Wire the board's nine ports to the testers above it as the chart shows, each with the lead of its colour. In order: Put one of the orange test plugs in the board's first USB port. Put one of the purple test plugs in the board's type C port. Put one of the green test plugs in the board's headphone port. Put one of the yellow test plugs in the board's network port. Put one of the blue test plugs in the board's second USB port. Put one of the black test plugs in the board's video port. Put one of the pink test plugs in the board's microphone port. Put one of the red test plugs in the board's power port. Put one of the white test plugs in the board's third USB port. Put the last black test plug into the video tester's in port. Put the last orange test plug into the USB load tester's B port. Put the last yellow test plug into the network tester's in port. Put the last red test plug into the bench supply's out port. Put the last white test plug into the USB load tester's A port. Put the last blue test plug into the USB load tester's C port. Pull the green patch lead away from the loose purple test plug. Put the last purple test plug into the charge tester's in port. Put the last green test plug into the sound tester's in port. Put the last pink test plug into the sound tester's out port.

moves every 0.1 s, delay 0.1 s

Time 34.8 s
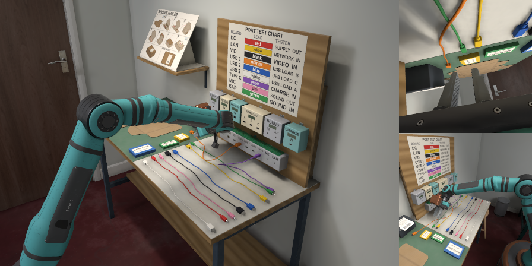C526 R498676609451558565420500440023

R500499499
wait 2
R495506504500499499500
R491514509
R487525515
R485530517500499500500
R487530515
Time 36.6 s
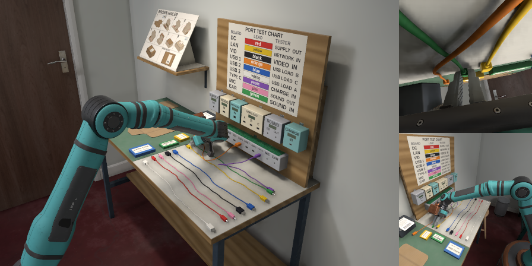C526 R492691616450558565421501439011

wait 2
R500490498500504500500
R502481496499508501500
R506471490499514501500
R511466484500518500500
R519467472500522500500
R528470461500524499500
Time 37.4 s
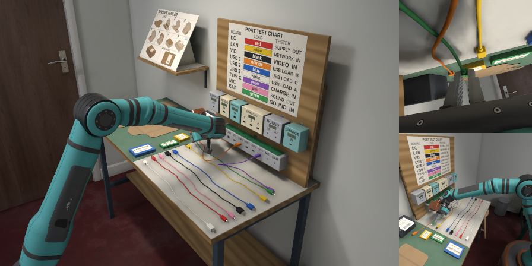C526 R495683613460558571413499451011

R535475451500525499500
R540479446500525499500
R542482443500526499500
R542484441499526500500
R542484441499526500500
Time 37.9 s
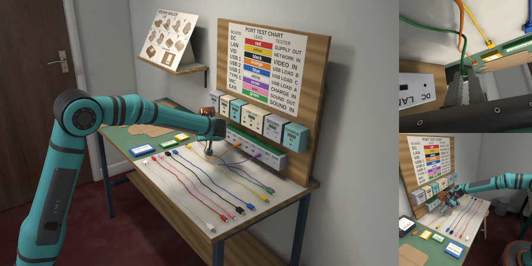C526 R509674594486558580402500483011

R543485440499525499500
R543486441499525499500
R544488441499525499500
R543489441500526499500
R544491440500526499500
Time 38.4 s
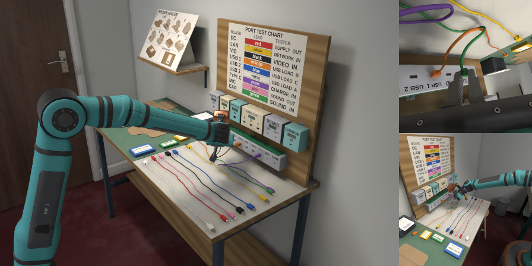C526 R529669569516559580402499520011

R544492440499526499500
R543493440499526500500
R544494440499526500500
R544494441499526499500
R544495445499526499500
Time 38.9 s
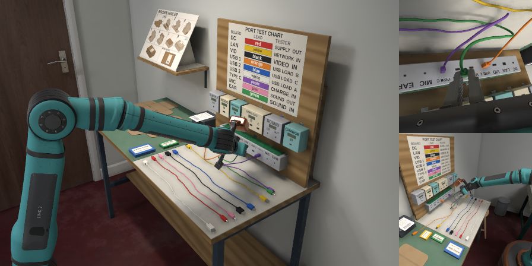C526 R545667548539559571413499549011

R544496452499526499500
R542499466499525499500
R539501480499522499500
R532503492500518499500
R525503500500514499500
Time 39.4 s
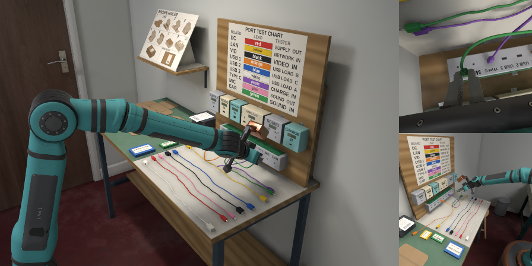C526 R562667532560559554434500575011

R515502502500509499500
hold
R501498501
hold
hold
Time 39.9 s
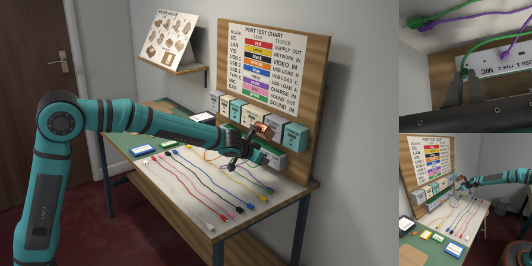C526 R567667533566559547442500581011

hold
R502506503
R504512506500501500500
R507518508
R508518508
R507513506
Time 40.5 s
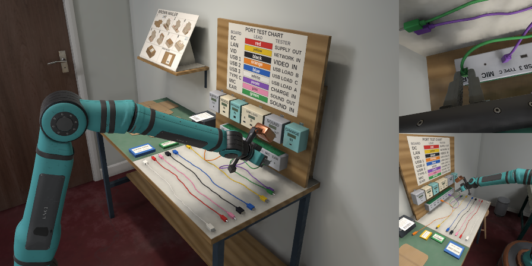C526 R568671534566559547442500582011

R506506505
R506501504
R506499504
R506499505
R506498505
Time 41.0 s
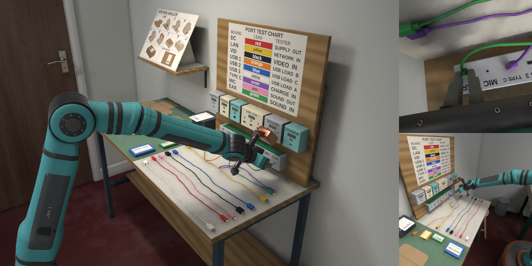C526 R571674536566559546442500582011

R507498506
R508499506
R509499507
R509499507
hold
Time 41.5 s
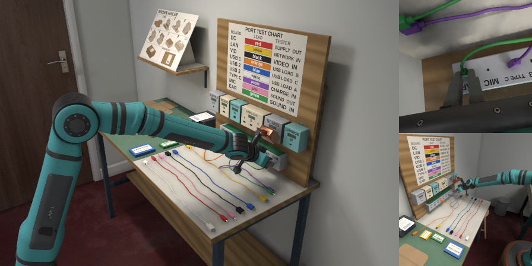C526 R574674538566559546442500582011

hold
hold
R502499502
R499499500
R498499499
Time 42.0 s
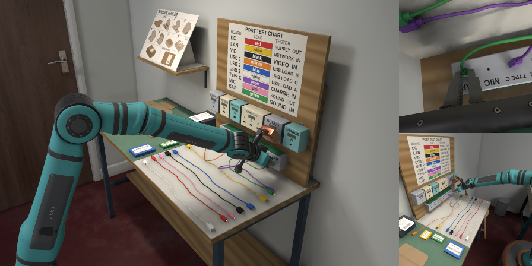C526 R575674539565560546442500582011

R497499499
hold
hold
hold
R498499499500500501512
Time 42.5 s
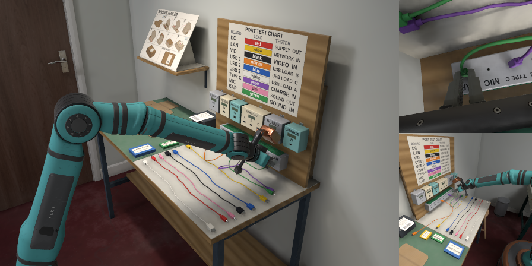C526 R575674539566559547443500582011

hold
hold
hold
R494495497
R487490492
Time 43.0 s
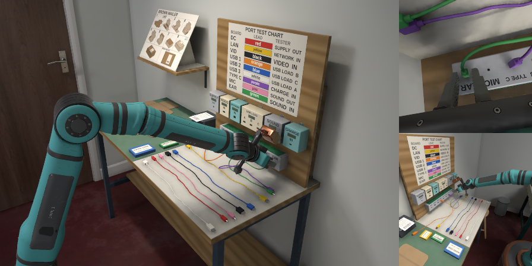C526 R574674538566559547443500582023

R477484485499503500500
R470480478499507501500
R469482477498510503500
R476487480497513505500
R484493485496514507503
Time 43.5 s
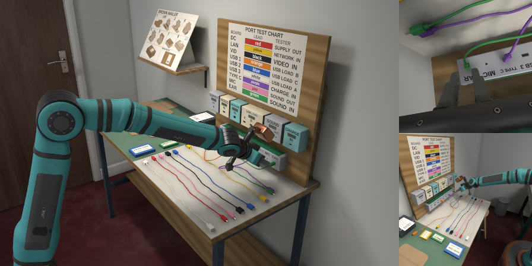C526 R565669532568561541448500586023

R491496489495516509500
R493498490495518512500
R495499489495520513500
R495500488495521514500
R495500488496522513500
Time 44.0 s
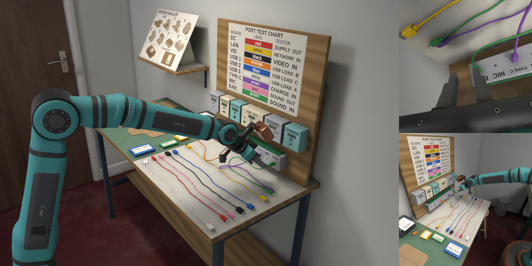C526 R562668527565572522469499595026

R495500489497522512500
R494500489498523510500
R494500489499524507500
R494502489499524503500
R494503489499524499503
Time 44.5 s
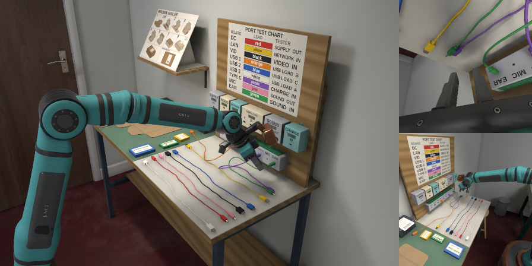C526 R560669522557582501499500600026

R494504489499523494500
R494505489498523491500
R495505489496522488500
R495506491495521487500
R495505491494520486500
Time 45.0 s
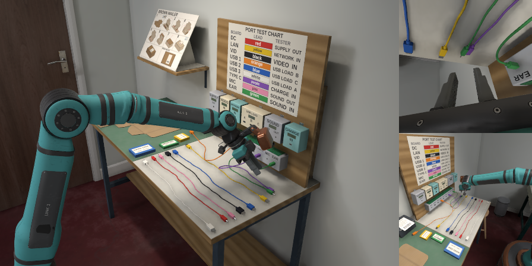C526 R559671518562576480530500595029

R495505491494520486500
R495505490493520487500
R495506490493521489500
R495506490494521491500
R495505491495520494500
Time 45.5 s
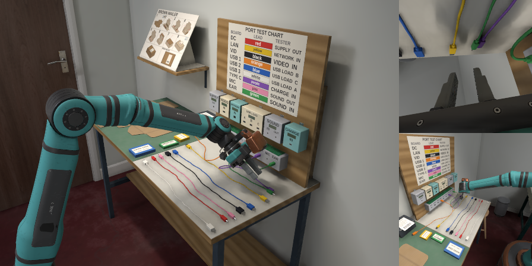C526 R557674514565563457555500583029

R495504492497518496500
R496503493498515499500
R497502495499510500500
hold
hold
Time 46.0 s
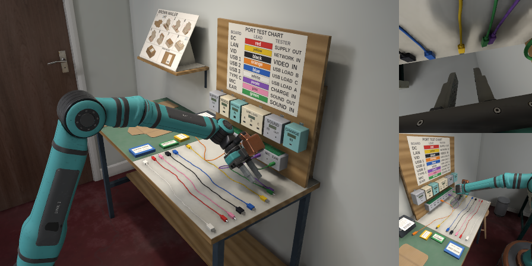C526 R556676512557558442572500570029

hold
R503507494500501499500
R508516489
R513526484
R515530483
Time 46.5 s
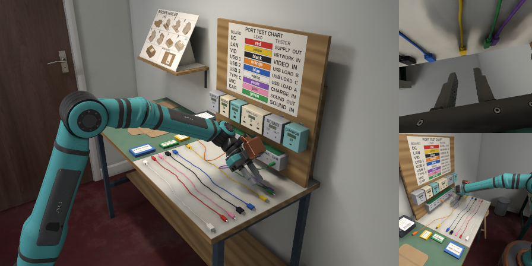C526 R557679510556558441573500569029

R512529485
R508526489
R504519493
R502512496
R500506499
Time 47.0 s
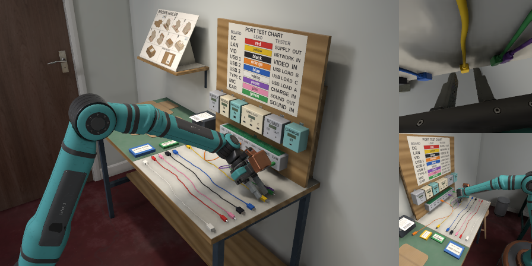C526 R562690505556558441573500569029

hold
hold
R499499500500500500471
hold
hold
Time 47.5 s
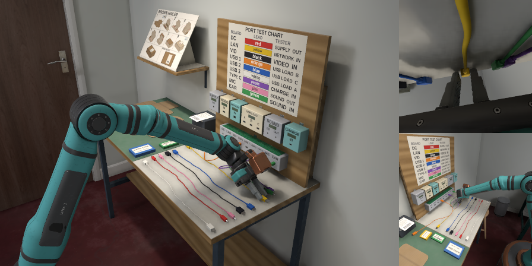C526 R562691505556558441573500569014

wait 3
R498490501500496500500
R497481504500492500500
R494470510500487500500
R489464518500483500500
R484465530500479500500
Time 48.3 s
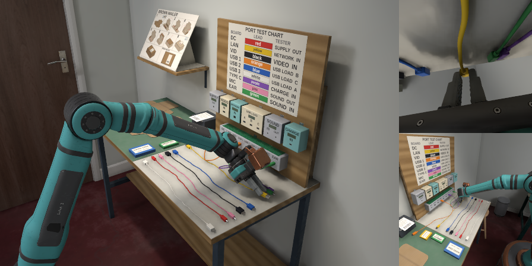C526 R561686506561558446567500575014

R478468541500477500500
R473474550501475500500
R470478556501475500500
R468480559501475500500
R468481561501475500500
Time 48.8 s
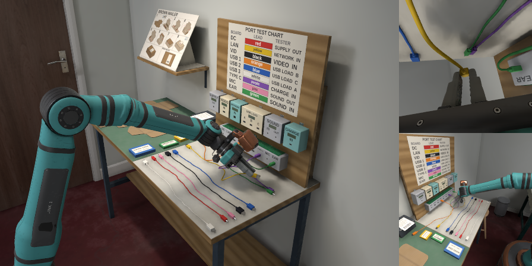C526 R552675523574558467540500592014

R467483562500475500500
R468484562501474500500
R467486562501474500500
R467489562501474501500
R467490562500475501500
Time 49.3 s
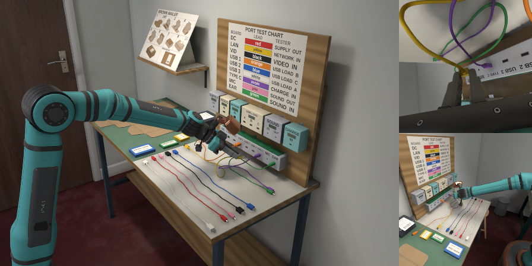C526 R539669547581558494507501600014

R467492562500475501500
R468493562501475500500
R469493562501474500500
R473494561501474500500
R478495558501475501500
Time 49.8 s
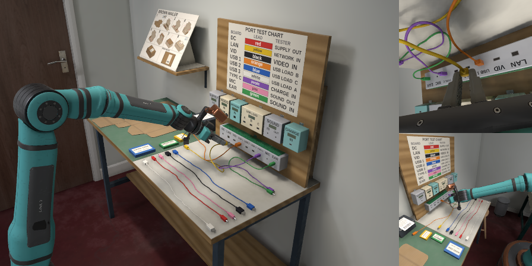C526 R527666572578559521474501596014

R488499552501477501500
R497501544501479501500
R506503534501482500500
R510503525501486500500
R508501515
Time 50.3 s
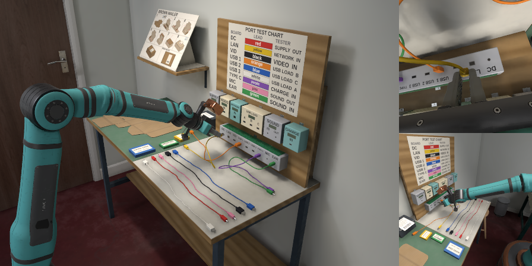C526 R523667590568559543447500585014

hold
hold
hold
hold
hold
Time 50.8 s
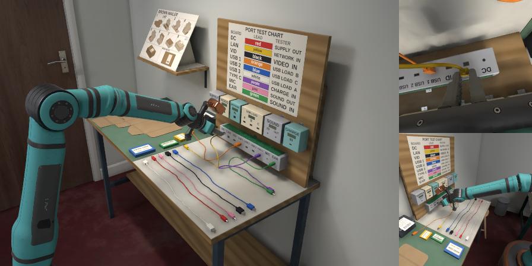C526 R525667593566559546443500582014

R502506501501499499500
R505513503501499498500
R507519505502499497500
R508519506502499497500
R508514505
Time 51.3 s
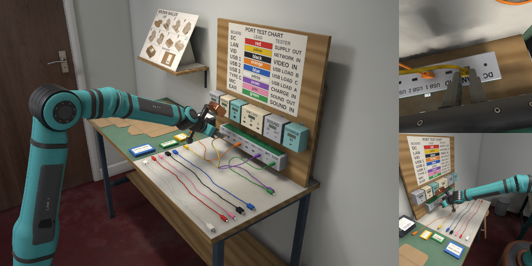C526 R527672595567557548442500581014

R507508504
R507502504
R506499504
R506498504
R507498504
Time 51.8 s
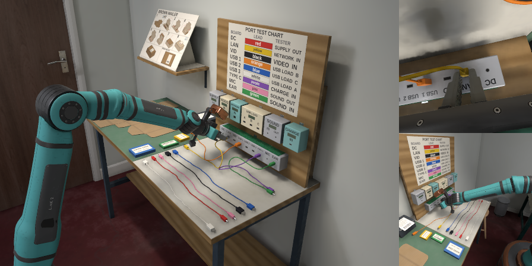C526 R529674597567556549441500581014

R507499504
R508499505
R509499506
R509499506
hold
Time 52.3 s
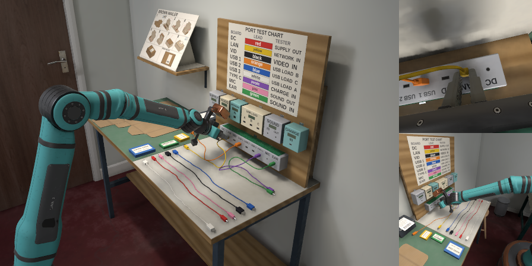C526 R532674598567556548441500581014

R506499504
R505499503
hold
hold
R503499501
R500499499
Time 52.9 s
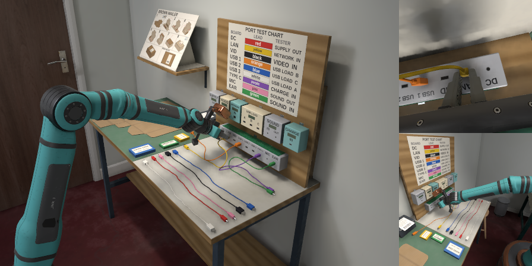C526 R532674598567557548442500581014

R499499499
R498499498
hold
hold
hold
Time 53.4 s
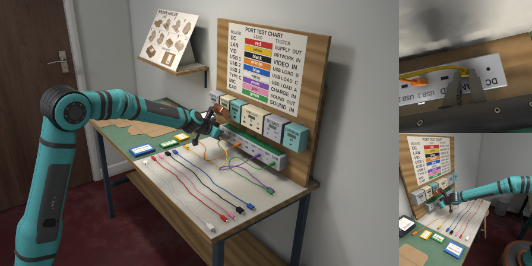C526 R532674598567556549441500581014

R498499498500501500512
hold
hold
hold
R498498499
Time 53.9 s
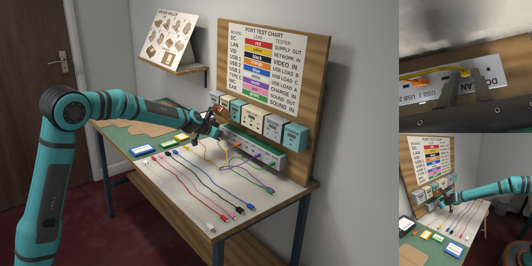C526 R532674598568556548442500581026

R492493494500499500500
R483488488500498500500
R472483482499495500500
R464481479499493501500
R467484482498491502500
R473489487497489504500
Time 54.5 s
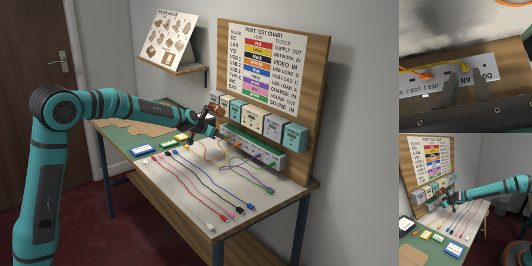C526 R525670594566556551439500579026

R481494493496489504500
R484496496496488505500
R483496498495486506500
R481497498493483507500
R480497499491480508500
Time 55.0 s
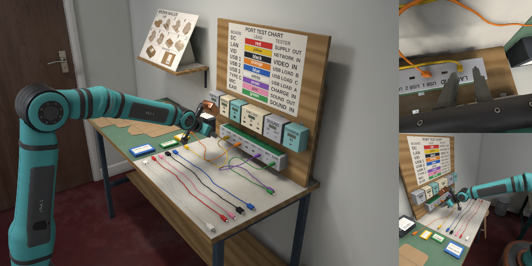C526 R516668590554562556428501569026

R479497499489479508500
R479497499489479508500
R478497498488478507500
R478497498489478506500
R478498498490477505500
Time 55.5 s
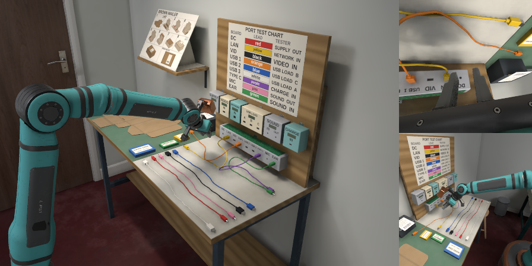C526 R508667589532575558412501547026

R477499498493476503500
R477501498496476502500
R476503497501476500500
R477504497505476500500
R477506497508476500500
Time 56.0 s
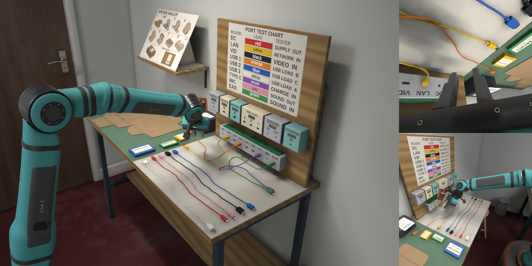C526 R500667589510581558401501517026

R478507498510477501500
R479508498512478501500
R480508498513479502500
R480508498514479502500
R479508498514479503500
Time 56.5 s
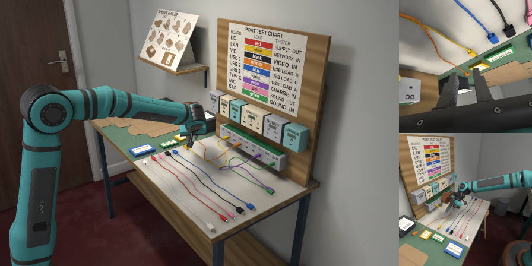C526 R491671588490573568401500486026

R479508498513478504500
R478507498511478504500
R479507498508478503500
R480508498505479502500
R483506498502482502500
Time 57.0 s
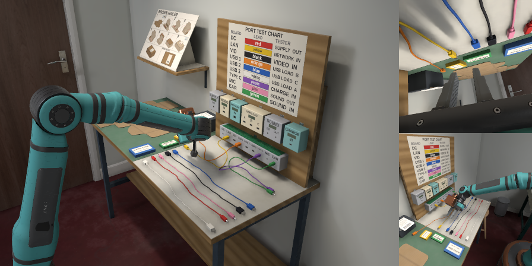C526 R483674587466560573409501458026

R486505498500486501500
R490503499500490501500
hold
hold
hold
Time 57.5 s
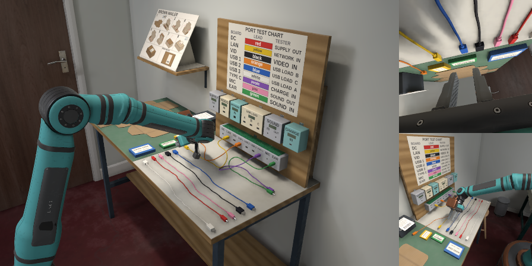C526 R478676587453558566419501442026

hold
R495506506
R491514512499500500500
R487525517499499500500
R486530518
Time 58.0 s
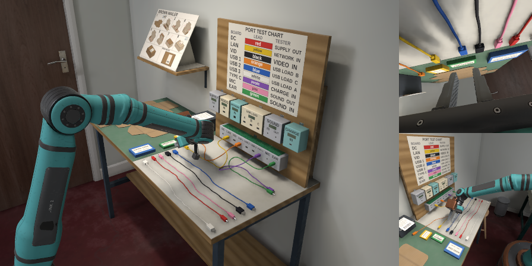C526 R476679589452558566419500441026

R488530515
R491526512
R494519507
R497513503
R498507500
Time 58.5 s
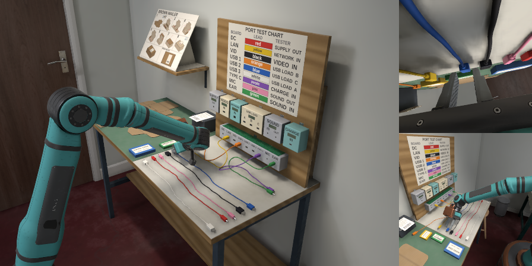C526 R473690594451558565420500440026

hold
hold
R500499500500500500474
hold
hold
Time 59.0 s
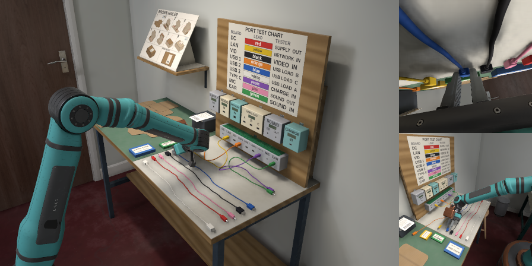C526 R472691594451558565420500440016

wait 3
R501490498501503500500
R502481497501507500500
R506471495501513500500
R510467493500518500500
R518467490500521499500
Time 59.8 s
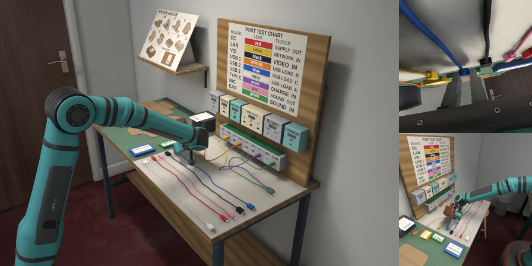C526 R473687594455558568417500445016

R525471486500524499500
R533475483500525499500
R538479480500526500500
R541482478500525500500
R541484478500525499500
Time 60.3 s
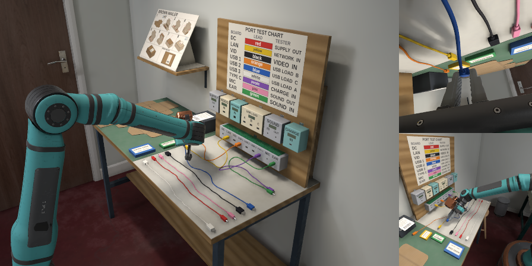C526 R485676588481558579403500477016

R542484478500526499500
R542485478500526499500
R542486478500526499500
R542487478500526499500
R542489478500526499500
